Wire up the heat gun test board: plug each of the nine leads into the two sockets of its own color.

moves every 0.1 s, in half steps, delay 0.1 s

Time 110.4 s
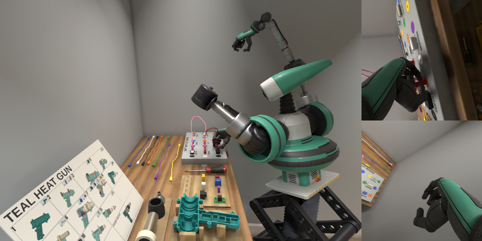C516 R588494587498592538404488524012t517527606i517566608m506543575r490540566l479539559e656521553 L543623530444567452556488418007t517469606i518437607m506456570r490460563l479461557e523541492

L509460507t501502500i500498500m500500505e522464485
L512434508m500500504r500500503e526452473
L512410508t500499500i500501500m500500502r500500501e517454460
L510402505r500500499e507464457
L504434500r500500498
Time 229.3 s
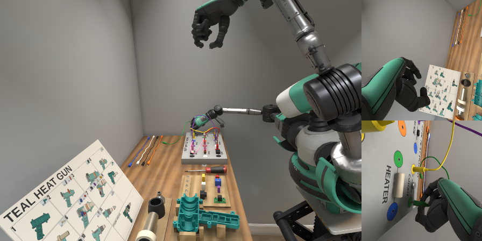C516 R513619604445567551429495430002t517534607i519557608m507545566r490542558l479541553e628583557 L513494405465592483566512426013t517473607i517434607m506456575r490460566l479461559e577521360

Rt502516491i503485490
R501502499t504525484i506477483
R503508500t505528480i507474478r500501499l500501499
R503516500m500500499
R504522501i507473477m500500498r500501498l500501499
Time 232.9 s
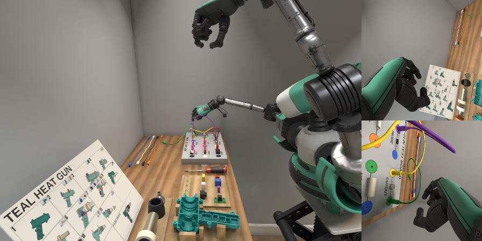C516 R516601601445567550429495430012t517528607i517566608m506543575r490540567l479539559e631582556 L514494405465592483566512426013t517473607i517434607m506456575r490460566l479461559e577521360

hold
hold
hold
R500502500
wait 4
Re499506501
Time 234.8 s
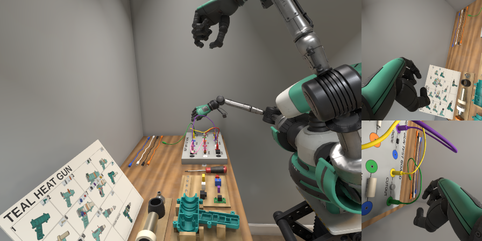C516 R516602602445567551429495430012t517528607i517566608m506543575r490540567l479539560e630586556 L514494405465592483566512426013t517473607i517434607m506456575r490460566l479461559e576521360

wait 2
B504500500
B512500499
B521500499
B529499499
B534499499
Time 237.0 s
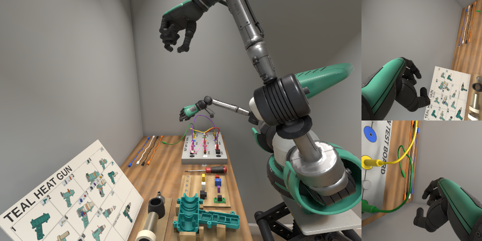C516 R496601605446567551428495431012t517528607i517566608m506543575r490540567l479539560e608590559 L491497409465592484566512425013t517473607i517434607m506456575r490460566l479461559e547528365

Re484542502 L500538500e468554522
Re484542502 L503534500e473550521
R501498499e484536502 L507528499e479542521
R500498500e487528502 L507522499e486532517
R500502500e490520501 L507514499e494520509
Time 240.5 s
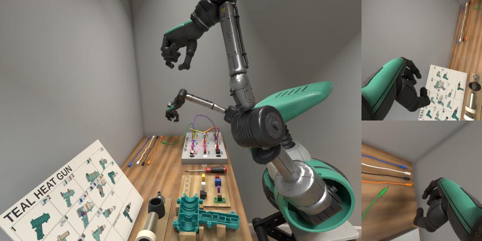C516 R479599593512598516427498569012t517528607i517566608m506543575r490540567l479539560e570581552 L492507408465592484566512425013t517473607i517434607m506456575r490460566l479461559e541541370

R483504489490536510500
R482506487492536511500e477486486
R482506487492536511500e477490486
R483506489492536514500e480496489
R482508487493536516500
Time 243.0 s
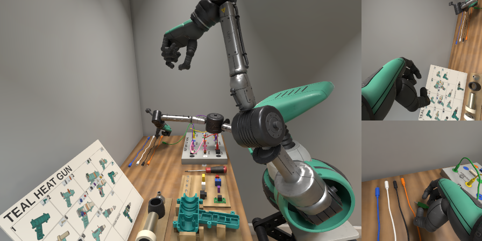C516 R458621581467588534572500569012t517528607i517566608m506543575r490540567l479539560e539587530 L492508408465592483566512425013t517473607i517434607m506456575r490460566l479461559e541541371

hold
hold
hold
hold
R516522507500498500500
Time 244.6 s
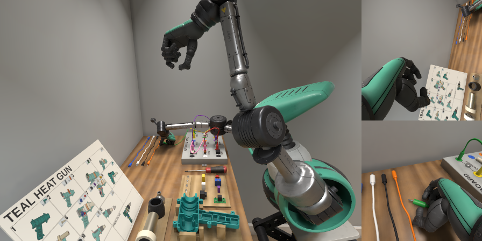C516 R464635584467588535571500570012t518528606i518566607m506543575r490540566l479539560e547592540 L492507408465592484566512425013t517473607i517434607m506456575r490460566l479461559e541541371

hold
Ri500495500
Ri500495500
hold
Rt499502500i500496501
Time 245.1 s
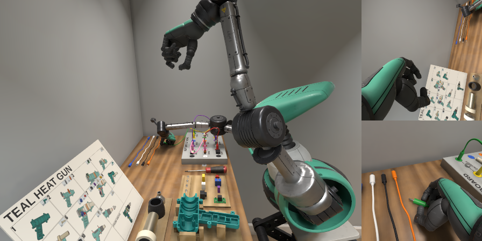C516 R464635584467588535571500570004t518533606i518560607m506543575r490540566l479539560e547592540 L492507408465592484566512425013t517473607i517434607m506456575r490460566l479461559e541541371

Rt499502500i500496501
Rt499503500i500496500
Rt500501499i500499499
Rt500504498i501496498m500500498r500500498l500500498
Rt500506497i501493497m500500497r500500497
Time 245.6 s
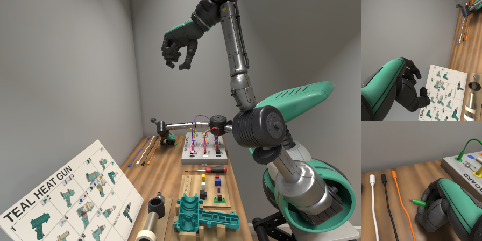C516 R464635584467588535571500570002t518534606i518558607m506543574r490540566l479539559e547592540 L492507408465592484566512425013t517473607i517434607m506456575r490460566l479461559e541541371

R499504501m500500497r500500497l501500497
R499496501t500506498m500500497r500500497
R499488501m500500497r500500497l501501498
R499476501i501495498m500500497r500500497l500500498
R500466500t501504499i501497499m500500497r500500497l500500498
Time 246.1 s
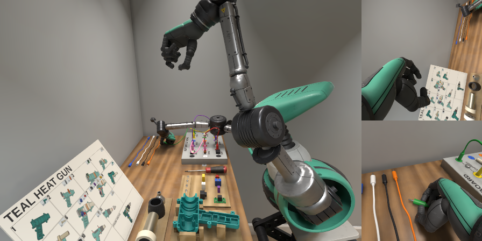C516 R464634584467588534571500570001t517535606i519557607m506543569r490540562l479540556e547592540 L492508409465592483566512425013t517473607i517434607m506456575r490460566l479461559e541541371

R501454499t500503499m500500497r500500497l500500498
R500450497r500501498l500501498
R500466500m500501498
R500488500m500501499r499502500
hold
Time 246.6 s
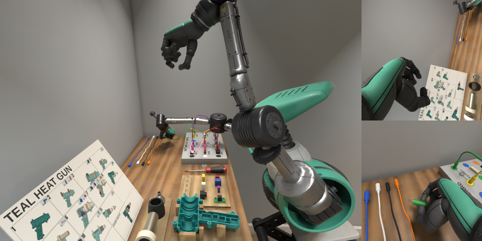C516 R464625584467588534571500570001t517534606i519557608m506544565r490541558l479541553e546588539 L492507408465592484566512425013t517473607i517434607m506456575r490460566l479461559e541541371

hold
hold
hold
R503498500
hold
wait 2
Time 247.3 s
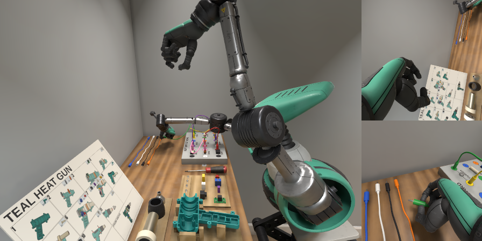C516 R464625584467588535571500570002t517534606i519557608m506544565r490542559l479541553e547588539 L492507409465592484566512425013t517473607i517434607m506456575r490460566l479461559e541541371

R507466501494486494500
R513434501489474489500
R520418503489466486500t501504498i500496498m500500501l500500501e533458518
R523424500490466484500
R524430501491466483500
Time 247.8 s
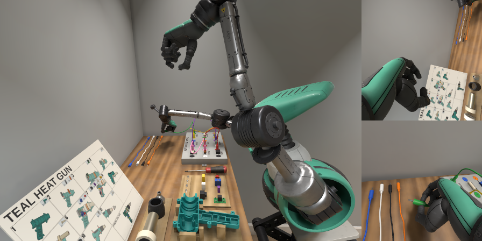C516 R468611584469593521555499583001t517534606i519557608m506544566r490542559l478541553e552581542 L492507409465592483566512425013t517473607i517434607m506456575r490460566l479461559e541541370

R524438501491466483500
R527442501491466483500
R530444501493466482500
R531448500496466482500
R531454500496466482500
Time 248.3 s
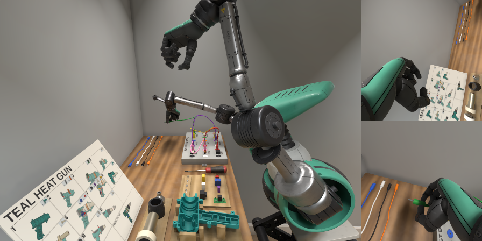C516 R474597584479597508531498595001t518534606i518557608m506544566r490542559l478541553e558577545 L492507409465592484566512425013t517473607i517434607m506456575r490460566l479461559e541541370

R531460500496466482500
R533464501499466482500
R535466501500466480500
R537470500500466480500
R537474500501466482500
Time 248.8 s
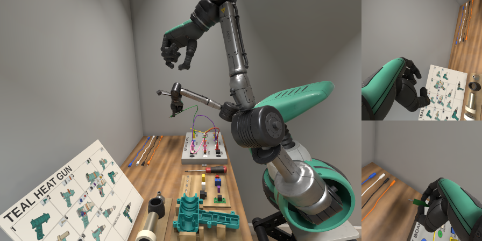C516 R484587584497600503497497600001t518534606i518557608m506544566r490542559l478541553e565574548 L492507408465592484566512425013t517473607i517434607m506456575r490460566l479461559e541541370

R537476500503466483500e533494513
R537480500504466482500
R538484498506466480500
R538488498507466482500
R540492500507466482500
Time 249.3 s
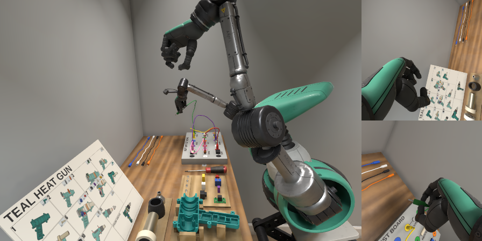C516 R494582584512599508467496594001t518534606i518557608m506544566r490542559l478541553e573575552 L492507408465592483566512425013t517473607i517434607m506456575r490460566l479461559e541541371

R540496500508466483500
R538498498508466483500
R540502497510468484500
R540504497510468484500
R538508498511466486500
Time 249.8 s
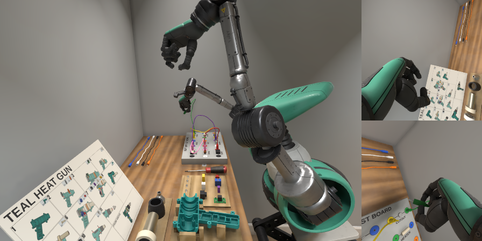C516 R505582584522595522440495580001t518534606i518557608m506544566r490542559l478541553e583580556 L492508408465592484566512425013t517473607i517434607m506456575r490460566l479461559e541541371

R538512498514466486500
R540516500514466486500
R538518498514468489500
R538522498514468489500
R537526497516466490500
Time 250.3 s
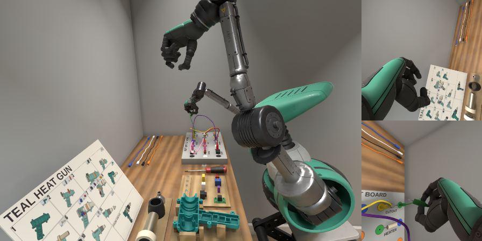C516 R515586585523588541419494558001t518534606i518557608m506544566r490542559l478541553e594591559 L492507408465592484566512425013t517473607i517434607m506456575r490460566l479461559e541541371

R535532498517466491500
R534536500517466491500e557552500
R533538498518468493500e564548496
R533540498517468494500e569546490
R531548497518466496500e572552481
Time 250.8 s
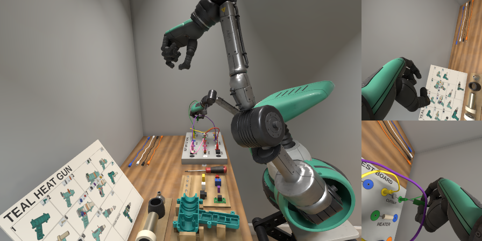C516 R522594585515580558406493533001t518534606i518557608m506544566r490542559l478541553e605601559 L492507409465592484566512425013t517473607i517434607m506456575r490460566l479461559e541541370

R527550499518466496500e571558477
R525552497518466499500
R524560499518468499500
R520558500517470500500
R516556499516472501500e562548455
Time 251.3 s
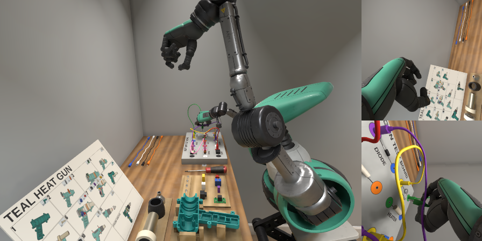C516 R528608585496567574400493500001t518534606i518557608m506544566r490542559l478541553e628617550 L492507409465592483566512425013t517473607i517434607m506456575r490460566l479461559e541541371

R510538499510482501500
hold
hold
hold
hold
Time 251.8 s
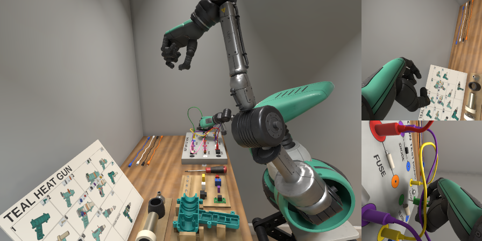C516 R529613585489564576401493492001t518534606i518557608m506544566r490542559l478541553e633622546 L492508408465592484566512425013t517473607i517434607m506456575r490460566l479461559e541541371

hold
R504510501
R507520501
R504522501
R501516501
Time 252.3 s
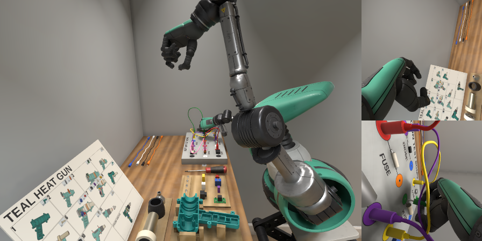C516 R530616585489564576401493492001t518534606i518557608m506544566r490542559l478541553e634622545 L492507408465592484566512425013t517473607i517434607m506456575r490460566l479461559e541541371

R500512500
R501508499
R501504496497500500500
R501500493494500500500
R500500489494500500500
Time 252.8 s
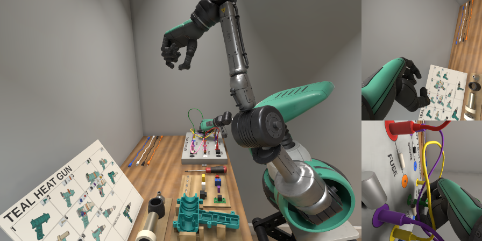C516 R530618585490565575401493492001t517534606i518557608m506544566r490542559l478541553e635623544 L492507408465592484566512425013t517473607i517434607m506456575r490460566l479461559e541541371

R500500489494500500500
hold
R500502497t501505498m500500499r500500499l501500499
R500502500i501495498m500500498r500500498
Rt501506497i501494497r500501498l500501498
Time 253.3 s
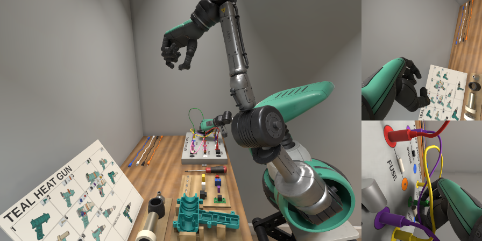C516 R530618583489567573401493493001t517534606i518557608m506544565r490542558l479541553e635622545 L492507408465592484566512425013t517473607i517434607m506456575r490460566l479461559e541541371

Rt501507497m500501498r500501498
Ri501493497
Ri501493496
Rt502512495i502489494m500500501
Rt503521488i504481487r500499501l501499501
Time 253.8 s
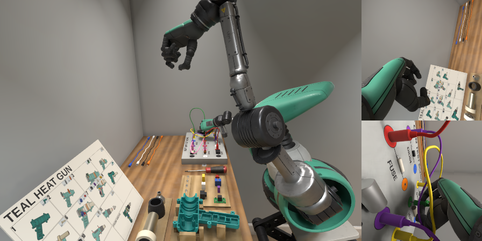C516 R530618583489567573401493493001t517535606i518557608m506545563r490543556l478542551e635622545 L492507408465592484566512425013t517473607i517434607m506456575r490460566l479461559e541541371

R500504497t505528480i506475480
R500510497i506474479r500500499e501510496
R501518499m500500499r500501499l500501499
R503524500
R503526500i507473478
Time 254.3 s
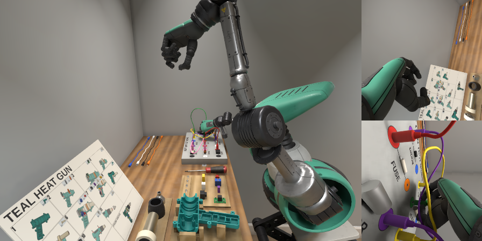C516 R530620583489567574401492493000t515537606i518558609m506545563r490543556l478542551e635624544 L492507408465592484566512425013t517473607i517434607m506456575r490460566l479461559e541541371

R503530500
R501530501
R501526501
hold
hold
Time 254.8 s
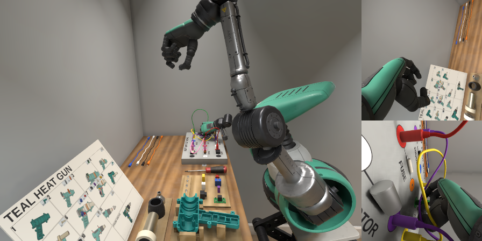C516 R530622583489566574401491493000t514538605i518558609m506545563r490543556l478542551e636624543 L492507408465592484566512425013t517473607i517434607m506456575r490460566l479461559e541541371

hold
R500520500
R500522500
R500524500
R500524503
R500524503
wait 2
R500516500t507523484i506474480
R501510501t506512494i503486490m500499504r500498504l500499501
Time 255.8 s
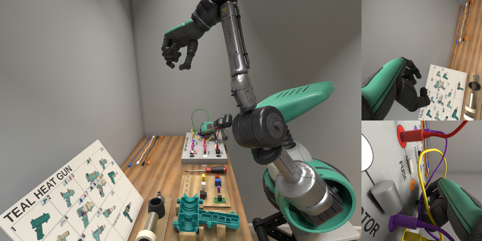C516 R530622583489567574401491493000t513538605i518559609m506545563r490543556l478542551e637624543 L492507408465592484566512425013t517473607i517434607m506456575r490460566l479461559e541541371

R501506501t504496501i500501497m500499508r500496506l500499504
R501502499t504490502i499508499m500500507r500498505l501498505
R501496496t503489502i498508499m500500508r500499504e496504501
R501484496t502490501i499507500m500500507r500500504l500500502
R501460490t501494500i499502500r500500505l500500502
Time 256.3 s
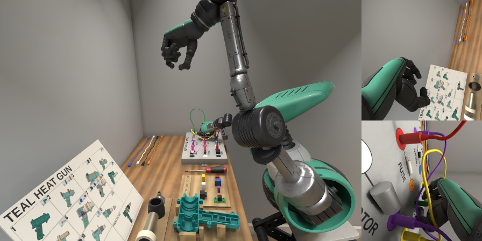C516 R531621582489567573401493493013t518527607i517567607m506544574r490540563l479540556e636624543 L492507408465592484566512425013t517473607i517434607m506456575r490460566l479461559e541541371

R501434484i500499500m500500501r500500505
R501408484r500501503l500500502e463480531
R500402489t500500501i500499500m500500499r500501500e453474535
R500432494t499503500r500500499l500500501
hold
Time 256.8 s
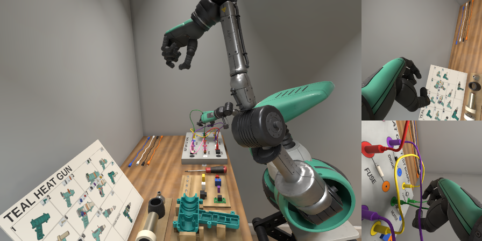C516 R531602579489567573401492492016t518524607i517566607m506544575r490541567l478540559e629620549 L492507408465592484566512425013t517473607i517434607m506456575r490460566l479461559e541541370

Rt499503499
R501500501l501499501
R499494499497500500500t500497500i500504500
R482466487486500497500t499491500i499509500
R463438472472500494500t498486504i498514504
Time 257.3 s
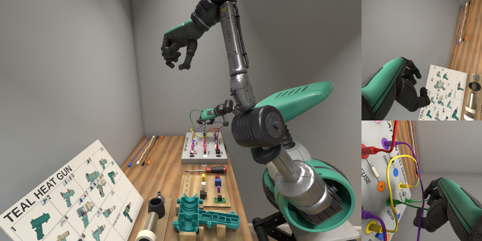C516 R530599578490570571401493493018t517524606i517570607m506544575r490540567l479539560e625616552 L492507409465592484566512425013t517473607i517434607m506456575r490460566l479461559e541541370

R445428456463500492500t498484511i498516512
R436436448460502492500t499486515i499512516
R428448439460502492500t501490512
R422458437462502493500t502495506i500504505
R418470432462502493500t501499503
